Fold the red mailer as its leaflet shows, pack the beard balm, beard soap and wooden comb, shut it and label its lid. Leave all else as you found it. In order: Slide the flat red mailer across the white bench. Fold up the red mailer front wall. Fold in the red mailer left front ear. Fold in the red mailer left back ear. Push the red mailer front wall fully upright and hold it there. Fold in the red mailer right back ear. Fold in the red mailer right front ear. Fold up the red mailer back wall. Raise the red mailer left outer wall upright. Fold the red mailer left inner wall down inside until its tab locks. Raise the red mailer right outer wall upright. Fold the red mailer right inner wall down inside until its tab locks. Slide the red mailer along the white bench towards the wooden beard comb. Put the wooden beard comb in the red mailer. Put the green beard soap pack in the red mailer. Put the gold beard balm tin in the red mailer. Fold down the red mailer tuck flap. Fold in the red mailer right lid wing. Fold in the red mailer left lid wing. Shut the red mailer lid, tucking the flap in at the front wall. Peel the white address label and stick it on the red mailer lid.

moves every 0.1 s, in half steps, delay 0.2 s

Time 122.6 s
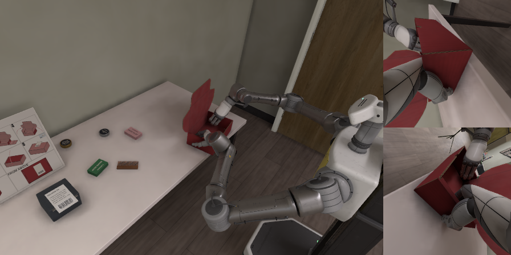C539 R558737562470590530448511415004t518543631i524563633m506564634r488565630e669702576 L526736511427563524461490408004t517459632i524440635m506439635r488440630e546717392

R498510502504496524500t496505499i500499500r501500500 Lt504465481
R496510503507498521500t496503499i499500500m500498499 L498536498507500515500t504465481
R496512501509498521500t496502500i500500501r500499500 Lt504465481
R494516503512498522500t496502500 Lt504465481
R494520503513502520500t496502500i501501501r499500500 Lt504464481r501504499
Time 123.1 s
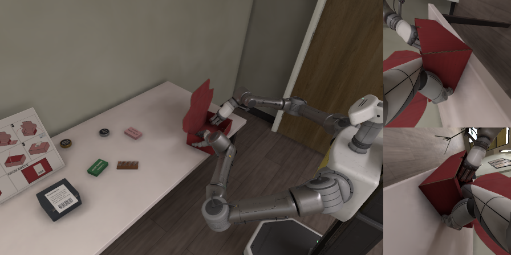C539 R557737562451582531450503413006t517542632i524564634m507565634r489566631e677709577 L526736510427564523462490408004t517459632i524440635m506439635r488440630e546717392

R493526505515504516500t496503499 Lt504464481
R493530505512504514500t500504499i500499500m500498500 Lt504464481
Rt500503499 Lt504464481
Rt500503499 Lt504464481
Rt500503499 Lt504464481
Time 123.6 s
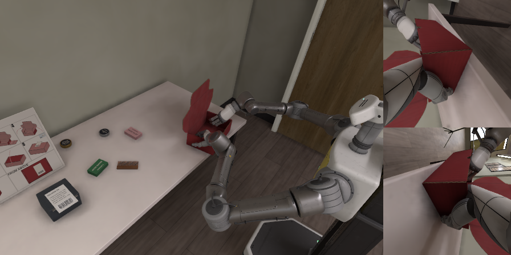C539 R556737563441571539448504415007t517541633i525564634m507564634r488566631e681714576 L526736510427564523462490408004t517459632i524440635m506440635r489440630e546717392

Rt500504499 Lt504464481
Rt500503499 Lt504464481
Rt500503499 Lt504464481
R497522505505500505500t501512496i499495499m499496499r500499500 L498528500506502513500t504464481
R496510503503500504500t503526488i498487495m499492497r500497499 L498512500503500506500t504464481
R498502500500500502500t505539479i498480491m499488495r501495499 L500502500501500504500t504464481
R503500495501502504500t505538479i498480491 L502500498503502506500t504464480r500504499
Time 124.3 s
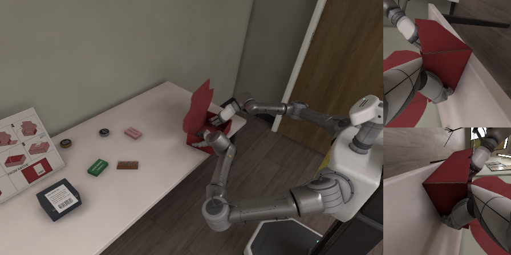C539 R556737563442572539448504415006t517541633i524563634m507564634r488565631e680714576 L526736510427565523462490408004t517460632i524440635m506440635r489440630e546717392

R512500486503504506500t505538479m500488495 L505500491503504506500t504464481
R520502476503508504500t505538478r500495499 L508500487503508506500t504464481
R525502470502510502500t505538478i497480491 L507502483503510504500t504464481r500505498
R527502465500510502500t505538478m499488494 L507502481501512504500t504464481
R525502468501510504500t505538478r500494498 L507502481501512504500t504464481
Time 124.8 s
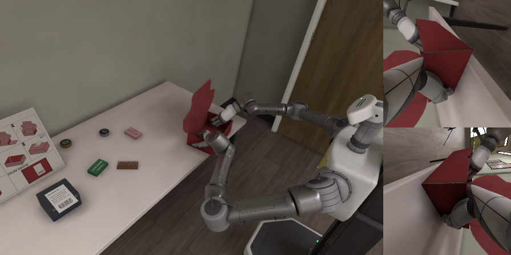C539 R557737562443572540446504416003t517543633i524562634m507563635r489564631e682715576 L527736510428565524460490409004t517460632i524440635m506440635r489441631e546716390

R523502470500510502500t505538478 L507502483503510504500t504464481
R520502474500508502500t505538478 L506502485503508504500t504464481
R513504480500506502500t505538478 L504502489500506502500t504464481
R508504487t505538478 Lt504464481
Rt505538478 L502502498t504464481
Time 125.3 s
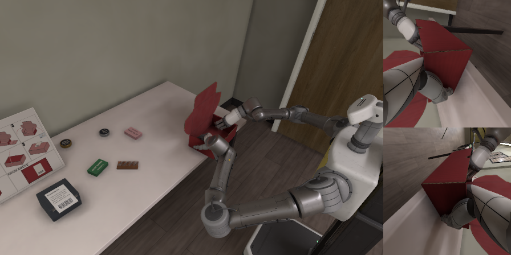C539 R564737554447572546438504422003t517542633i524561634m507563634r489563631e685721574 L529736505431565532451490413003t517460632i524440635m506440635r489441630e545714383

Rt505539478 Lt504464481
Rt505538478 Lt504464481
Rt505538478 Lt504464481
Rt505539478 Lt504464481 B500501499
Rt506539478 Lt504464481 B502506497
Rt506538478 L500502498t504464481 B504514494
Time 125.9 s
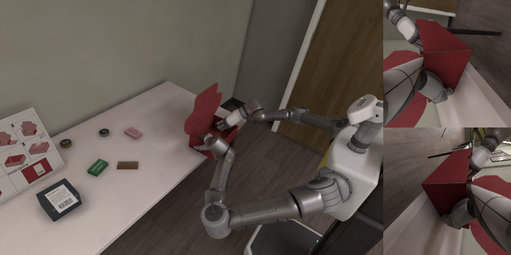C539 R565737553448572546437504423003t517542633i524561634m507562634r489563631e685722574 L529736505431565532450489414003t517460632i524440635m506440635r489441630e545713382

Rt506539478i497481491 Lt504464481 B506522491
Rt506539478 Lt504464481 B508530487
Rt506539478 Lt504464481 B511537484
Rt506538478 Lt504464481 B513542481
Rt506538478 Lt504464481 B514548479
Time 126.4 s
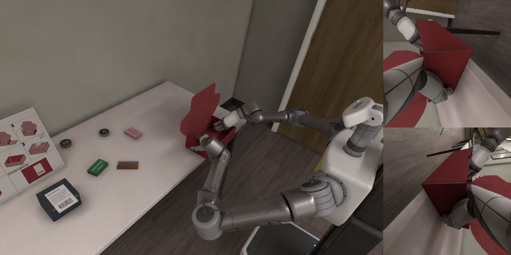C539 R561737550450572548434504425003t517542633i521561634m507562634r489563631e682722568 L523736503432565535447489416003t517460632i524440635m506440635r489441630e537713380

Rt506539478 Lt504464481 B516553476
Rt506539478 Lt504464481 B517558474
Rt505538478 Lt504464481 B519562472
Rt505539478 Lt504464481 B520565471
Rt505538478 Lt504464481 B520566470
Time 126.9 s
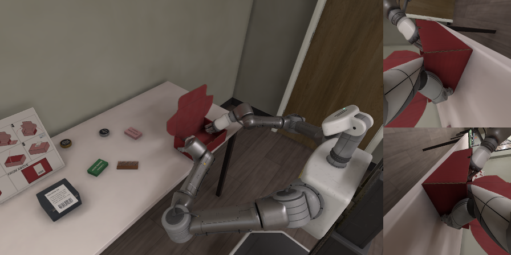C539 R548737543454572552428504431003t517542633i521561634m507562634r489563631e671721551 L506736499436565540440489421003t517460632i524440635m506440635r489441630e511713376

Rt505539478 Lt504464481 B520567470
Rt505539478 Lt504464481 B520567470
Rt505538478 Lt504464481 B520567470
Rt505538478 Lt504464481 B520565471
Rt505538478 Lt504464481 B519563472
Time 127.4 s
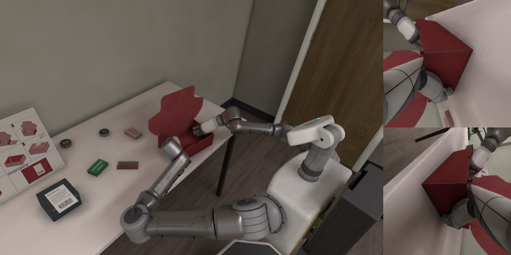C539 R531737535461572557421504439003t517542633i521561634m507562634r489563631e655721530 L485736497441565547431489428003t517460632i524440635m506440635r489441630e475713374

Rt505538478 Lt504464481 B518559474
Rt505538478r500494498 Lt504464481 B517555475
Rt505538478 Lt504464481 B515550477
Rt505538478 Lt504464481 B513544480
Rt505538478 Lt504464481 B511538483
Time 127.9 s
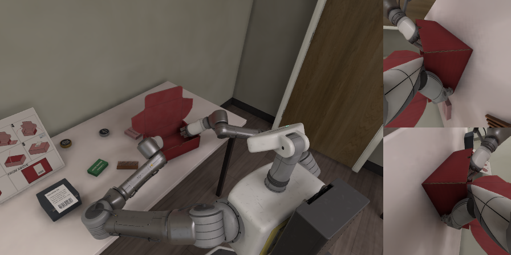C539 R515737530467572561415504448003t517542633i521561634m507562634r489563631e637721512 L465736497446565553424489436003t517460632i524440635m506440635r489441630e443713376

Rt505538478 Lt504464481 B509531486
Rt505538478 Lt504464481 B507524489
Rt505538478 Lt504464481 B504516493
Rt505538478 Lt504464481 B502509497
Rt504538478 Lt504464481
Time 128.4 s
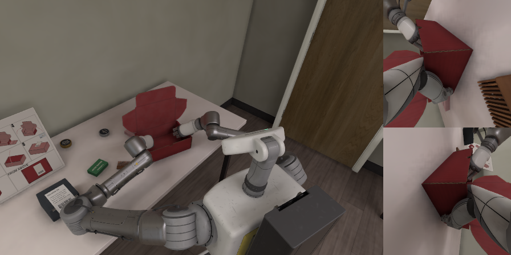C539 R506737528470572562412505453003t517542633i521561634m507562634r489563631e627721502 L455736498449565556421489440003t517460632i524440635m506440635r489441630e424713379

Rt504538478 Lt504464481
Rt504538478 Lt504464481
Rt504538478 Lt504464481
Rt504538478 Lt504464481
Rt504538478 Lt504464481
Rt504538478r500493497 Lt504464481
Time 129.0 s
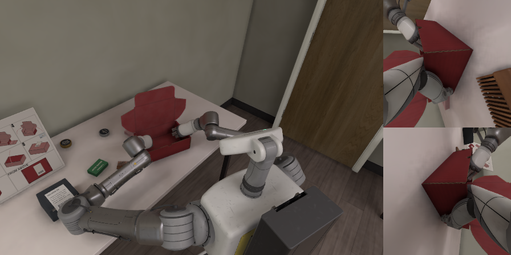C539 R506737528470572563412504453003t517542633i521561634m507562634r489563631e625721501 L454736498449565556420489440003t517460632i524440635m506440635r489441630e422713379

Rt504538478 Lt504464481
Rt504538478 Lt504464481
Rt504538478r500494497 Lt504464481
R500498500500500500500t504538478 L500500500495500497500t502481492i499512495m500506497r500502499
Rt504538478 L500500500484500490500t500499500i500501500m500501500r500501500
Rt504538478r500495498 L498502502478500487500t500501500i500499500m500499500r500499500
R502498498t504538478 L498504502475500486500
Rt503538478 L498498500481502483500t500500499i500499500m500499500r500498500
Rt503538478 L497490496492506473500i500498500m500498500r500498500
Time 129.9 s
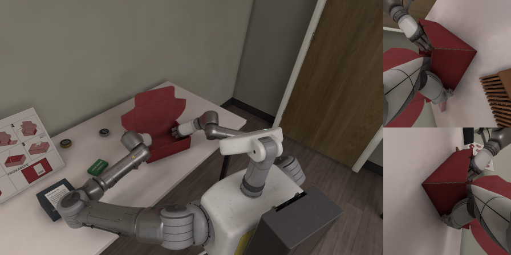C539 R506737528471573562412505453003t517542633i521562634m507562634r488563630e625721502 L454737498455575548419488442007t517462633i524439635m506439635r489440631e421708382

Rt503538478 L500462490496506474500t499503500i500494500m500495500r500495500
Rt503538478 L509422480492502487500t499509501i500490500m500490500r500489501
Rt503538478 L521402468487496494500t498511501i500488500m500488500r500488501
Rt503538478 L533404454485494494500t498512501i501488500m500488500r500488500
Rt503538478 L530424450489488492500t498511501i501489501m500488501r500488500
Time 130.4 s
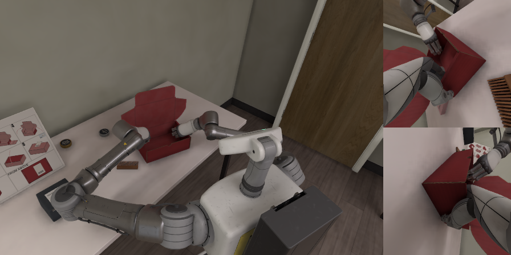C539 R506737528471573562412505453003t517542633i521562634m507562634r488563630e625721502 L455729496469585542416497446017t516466633i524433635m506433635r489434631e418698382

Rt503538478 L520448458496478488500t498511501i501489501m500489501r500488500
Rt503538478 L509468470500468486500t498511500i500489500m500489500r500488500
Rt503538478 L500480476502466486500t498509500i500491500m500491500r500490500
Rt503538478 L496486476502466488500
Rt503538478 L492490473500466488500
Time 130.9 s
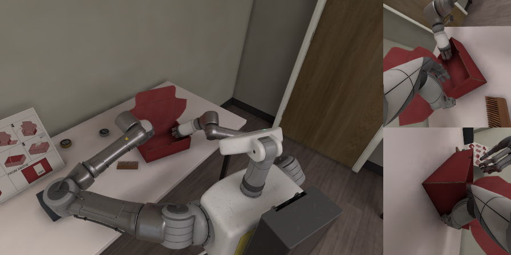C539 R506737528471573562412505453003t517542633i521562634m507562634r488562630e625721502 L461712485471591531426500432053t513484634i525414636m506414636r489414631e416688379

Rt502538478 L487494472500466486500
Rt502538478 L486496474498466486500
Rt502538478 L484500474496466487500
Rt502538478 L480504475495466485500
Rt502538478 L480510475495466485500
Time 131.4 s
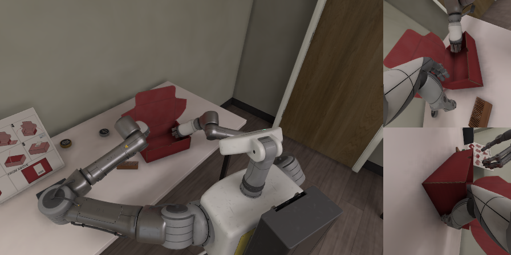C539 R506737528471573562412505453003t517542633i521562634m507562634r488562630e625721502 L457710477475595521455509411064t512490634i525409636m506409636r489408631e415689373

Rt502538478 L478516475493468485500
Rt502538478 L478518479493468483500
Rt502538478 L479522481493468483500
Rt502538478 L479528483491470483500
Rt502538478 L479536485491470481500
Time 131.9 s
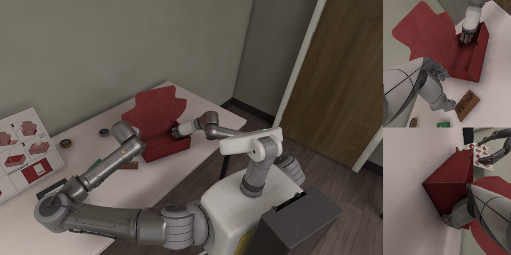C539 R506737528471573562412505453003t517542633i521562634m507562634r488562630e625721502 L452714471486599510487508401064t512490634i525409636m506409636r489408631e414691367

Rt502538478 L484536488491472483500
Rt502538478 L489532494492478487500
Rt501538478 L495522497495486493500
Rt501538478
Rt501538478
